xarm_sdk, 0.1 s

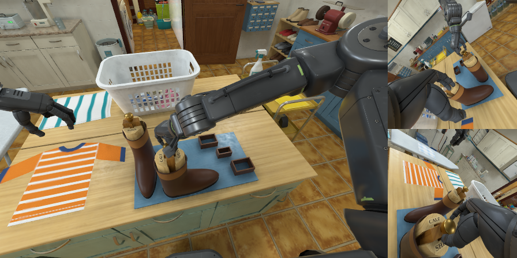R 420 46 323, 0 0 -100, 71 71 0, 22, tips 12 16 104, 14 63 105, 5 37 59, -8 35 53, -18 34 47. L 434 319 420, -1 0 -100, -38 93 0, 52, tips 13 -7 105, 20 -72 105, 6 -72 105, -8 -34 55, -18 -33 50. Base. Head -6 48. Camera 132 -6 716, 66 -7 -74, -10 -100 0
right.set_servo_cartesian([419.9, 45.5, 322.9, 179.9, 0.2, 135.1])
right.set_gripper_position(229)
right.move_thumb(11.9, 15.6, 104.5)
right.move_index(14.2, 62.5, 105.3)
right.move_middle(5.1, 37.3, 59.1)
right.move_ring(-8.0, 35.1, 52.6)
right.move_little(-17.8, 33.6, 47.1)
left.set_servo_cartesian([433.5, 319.3, 419.6, 179.8, -0.3, -158.0])
left.set_gripper_position(548)
left.move_thumb(12.7, -7.1, 104.6)
left.move_index(19.7, -71.9, 105.4)
left.move_middle(5.6, -71.5, 105.2)
left.move_ring(-8.1, -33.7, 55.5)
left.move_little(-18.3, -32.7, 49.9)
base.move(0.0, 0.0, 0.0)
head.move(-5.7, 48.0)

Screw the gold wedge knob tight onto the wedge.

right.set_servo_cartesian([420.1, 45.6, 322.7, 180.0, 0.2, 135.1])
right.set_gripper_position(135)
right.move_thumb(-4.5, 22.8, 104.5)
right.move_index(29.6, 56.3, 105.3)
right.move_middle(5.1, 37.3, 58.7)
right.move_ring(-8.0, 35.1, 52.3)
right.move_little(-17.4, 33.6, 46.2)
left.set_servo_cartesian([433.7, 319.3, 419.5, 179.7, -0.3, -158.0])
left.set_gripper_position(553)
left.move_thumb(12.8, -7.1, 104.6)
left.move_index(19.6, -72.0, 105.4)
left.move_middle(5.5, -72.0, 105.1)
left.move_ring(-8.1, -33.8, 55.0)
left.move_little(-18.2, -32.6, 49.9)
base.move(0.0, 0.1, 0.0)
head.move(-5.6, 47.9)
